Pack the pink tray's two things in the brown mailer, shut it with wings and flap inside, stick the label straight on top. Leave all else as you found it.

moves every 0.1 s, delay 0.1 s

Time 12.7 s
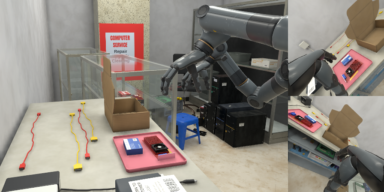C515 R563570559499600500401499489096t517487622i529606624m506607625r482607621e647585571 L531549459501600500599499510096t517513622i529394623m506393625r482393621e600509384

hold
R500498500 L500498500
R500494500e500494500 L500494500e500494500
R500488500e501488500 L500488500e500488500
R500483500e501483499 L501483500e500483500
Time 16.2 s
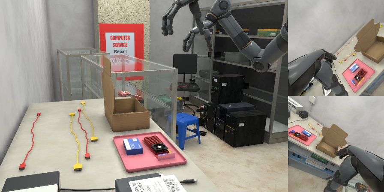C515 R563523559499600500401499489096t517487622i529606624m506607625r482607621e647538571 L531502459501600500599499510096t517513622i529394623m506393625r484414621e600462384

hold
hold
Lr500500494
hold
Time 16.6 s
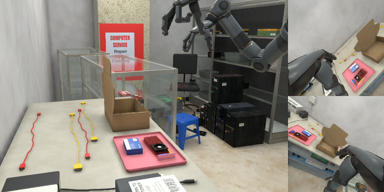C515 R563522559499600500401499489096t517487622i529606623m506607625r482607621e647538571 L531502459500600500599499510096t517513622i529394623m506393625r487460569e600462384

Rr500499500
Rr502482501
Rr504452490
Rr505438462
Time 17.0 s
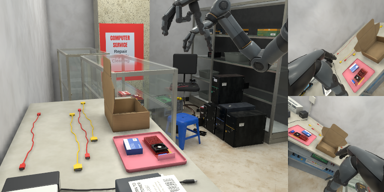C515 R563522559499600500401499489096t517487622i529606624m506607625r483596622e647538571 L531502459501600500599499510096t517513622i529394623m506393625r487460567e600462384

Rr503456450
Rr501482462
Rr500497480
Rr500500492
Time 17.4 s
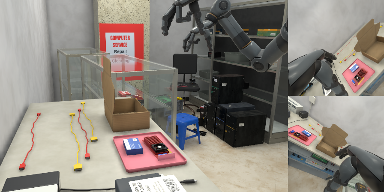C515 R563522559499600500401499489096t517487622i529606623m506607625r487541573e647538571 L531502459501600500599499510096t517513622i529394623m506393625r487460567e600462384

Rr500500495
Rr500500498 L500501501501500500500
L502503506504500499500
L504507512508501498500
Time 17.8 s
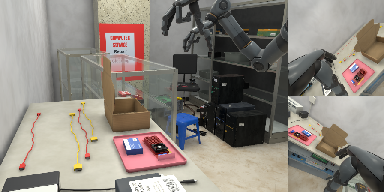C515 R563522559499600500401499489096t517487622i529606624m506607625r487541567e647538571 L532502460501600502599499510096t517513622i529394623m506393625r487460567e600462384

L505510518512501498500
L508512524516501496500e498511496
L512512530521501495500e497515495
L515511535526500493500e497519493
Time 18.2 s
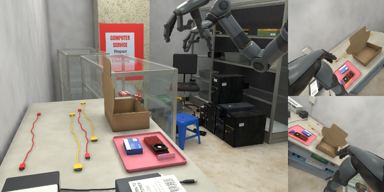C515 R563522559499600500401499489096t517487622i529606624m506607625r487540567e647538571 L535507470506597522599492508096t517513622i529394623m506393625r487460567e599466383

L518508539530499490500e497523493
L520502541534498488500e498527491
L522495541538496485500e499531490
L522486537542494481500e500536490
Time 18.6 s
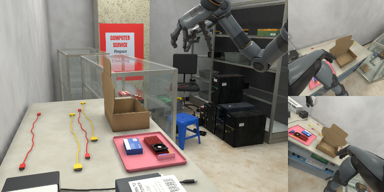C515 R563522559499600500401499489096t517487622i529606624m506607625r487540567e647538571 L543508489518575564597475503096t517513622i529394623m506393625r487460567e597476380

L520477531545492477500e502538489
L516467522547490473500e505538488
L509460511549488470500e508540487
L500457496551486465500e511544488
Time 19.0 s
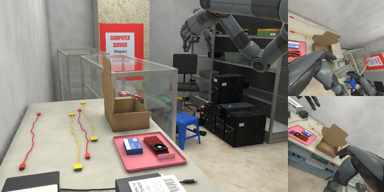C515 R563522559499600500401499489096t517487622i529606624m506607625r487540567e647538571 L551497501524520595585448490096t517513622i529394623m506393625r487460567e598491375

L491458480554486460500e515547488
L483464463557486454500e519550489
L474475446560486447500
L468491432563487444500e529554492
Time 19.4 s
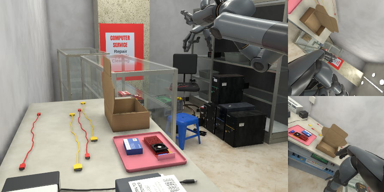C515 R563523559499600500401499489096t517487622i529606624m506607625r487540567e647538571 L544474490482433572546429446096t517513622i529394623m506393625r487460567e604509370

L466511422564487443500
L469531415566487445500e539551496
L476550414565485448500e543549499
L486565416564483452500e545543500
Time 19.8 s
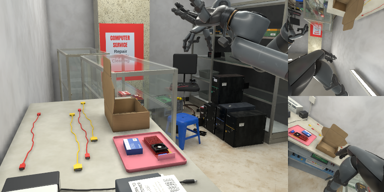C515 R563522559499600500401499489096t517487622i529606624m506607625r487540567e647538571 L528482452416446494519482403096t517513622i529394623m506393625r487460567e618530366

L498576422562480456500e546537500
L511581429559478459500e546532501
L523583438555475463500e546527502
L533580448550473466500e544522503
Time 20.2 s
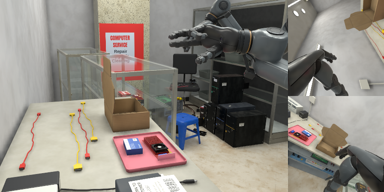C515 R563523559499600500401499489096t517487622i529606624m506607625r487540567e647537571 L530518418416532456554543428096t517513622i529394623m506393625r487460567e638546365

L541573457544472469500e542517504
L545566466538472473500e539513504
L547557473533473476500e536510504
L547548478527474478500e532508505
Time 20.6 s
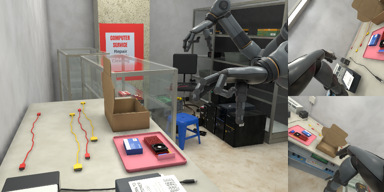C515 R563522559499600500401499489096t517487622i529606624m506607625r487540567e647537571 L549551401458586470591540488096t517513622i529394623m506393625r487460567e657553367

L544540483522476480500e527505505
L539532488518479483500e523503504
L534524491513483486500e519502503
L528517494509487489500e515501502
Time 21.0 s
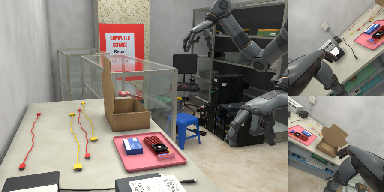C515 R563522559499600500401499489096t517487622i529606624m506607625r487540567e647537571 L569567395490599492595512529096t517513622i529394623m506393625r487460567e670556368

L520512496506490492500e510500502
L511507498504494495500e505500501
hold
L500500499
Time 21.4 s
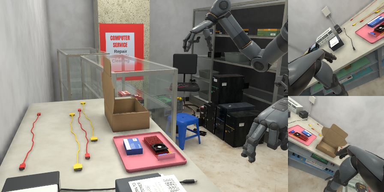C515 R563522559499600500401499489096t517487622i529606623m506607625r487540567e647537571 L576572394500600500591500541096t517513622i529394623m506393625r487460567e675556369

hold
L500500500
hold
R499500499500499500500
R497500495501496501500
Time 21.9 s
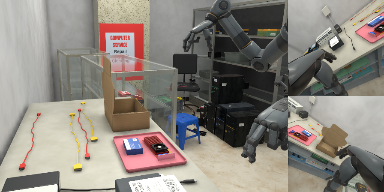C515 R563522559499600500401499488096t517487622i529606624m506607625r487540567e647537571 L576572394500600500591500541096t517513622i529394623m506393625r487460567e675556369

R494499490502493503500
R491499485502489504500e496499500
R488499479503484505500e495497501
R485498473504481507500e493497501
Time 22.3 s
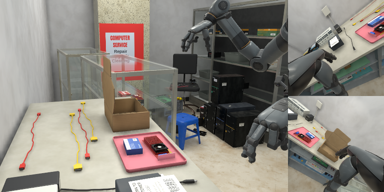C515 R560522554495600502403496475096t517487622i529606623m506607625r487540567e646537571 L576572394500600500591500541096t517513622i529394623m506393625r487460567e675556369

R483498467504478508500e491497501
R483498462504474510500e490497500
R482497457504471512500e490498500
R483497452504470514500e488497499
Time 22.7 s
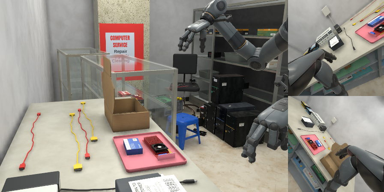C515 R552521539480598505420486442096t517487622i529606623m506607625r487540567e642536571 L576572394500600500591500541096t517513622i529394623m506393625r487460567e675556369

R484497447503469516500e488496499
R486496443502469518500e488495499
R488496440501469520500e487495499
R491496439499469521500e486495499
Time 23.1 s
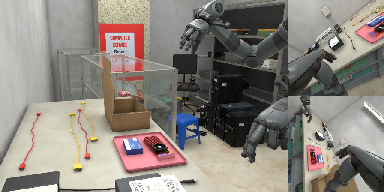C515 R545519515456590495459475412096t517487622i529606623m506607625r487540567e636533571 L576572394500600500591500541096t517513622i529394623m506393625r487460567e675556369

R493496439498471522500e486494499
R494497441497474523500e486493499
R494498444495477523500e487492499
R494500449494482522500e487492498
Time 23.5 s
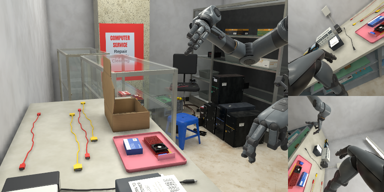C515 R542517490438574474503469405096t517487622i529606623m506607625r487540567e629530571 L576572394500600500591500541096t517513622i529394623m506393625r487460567e675556369

R493504454495487522500e487492498
R491510460496491521500e487492498
R489516467498495520500e488491499
R486523474501499519500e488491499
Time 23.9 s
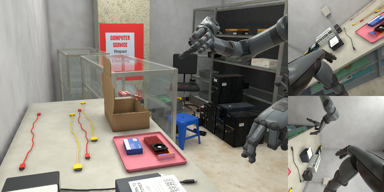C515 R538519468424547455535470411096t517487622i529606623m506607625r487540567e623525571 L576572394500600500591500541096t517513622i529394623m506393625r487460567e675556369

R483531482504504517500e489490499
R478526494503510513500e491491499
R472497509491519502500e496496499
R468467522475526489500e500502499
